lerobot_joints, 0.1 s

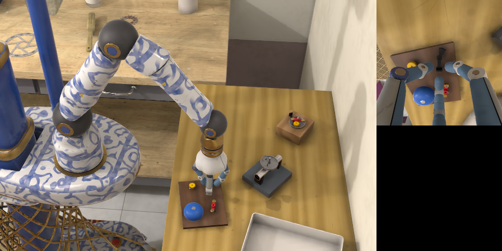R joints 2 23 -1 116 1 41 22, 475 -16 917, -1 0 -100, 91 -42 -1, 25, tips 0 -21 147, 17 10 147, -17 10 147. Torso joints 535. Base. Camera 624 -995 2143, -15 69 -71, 98 21 0
{"j1.pos": 1.6, "j2.pos": 22.8, "j3.pos": -0.9, "j4.pos": 116.0, "j5.pos": 0.9, "j6.pos": 41.0, "j7.pos": 21.5, "grip.pos": 17, "thumb_x.pos": 0.0, "thumb_y.pos": -20.5, "thumb_z.pos": 146.6, "index_x.pos": 17.5, "index_y.pos": 10.0, "index_z.pos": 146.7, "middle_x.pos": -17.5, "middle_y.pos": 10.1, "middle_z.pos": 146.7, "t1.pos": 534.6, "forward.pos": 0.0, "left.pos": 0.0, "turn_left.pos": 0.0}

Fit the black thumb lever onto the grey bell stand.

{"j1.pos": 1.6, "j2.pos": 23.5, "j3.pos": -0.8, "j4.pos": 116.3, "j5.pos": 1.0, "j6.pos": 39.9, "j7.pos": 21.6, "grip.pos": 17, "thumb_x.pos": 0.0, "thumb_y.pos": -20.5, "thumb_z.pos": 146.6, "index_x.pos": 17.7, "index_y.pos": 10.2, "index_z.pos": 146.8, "middle_x.pos": -17.7, "middle_y.pos": 10.2, "middle_z.pos": 146.8, "t1.pos": 534.7, "forward.pos": -0.2, "left.pos": 0.1, "turn_left.pos": 0.0}
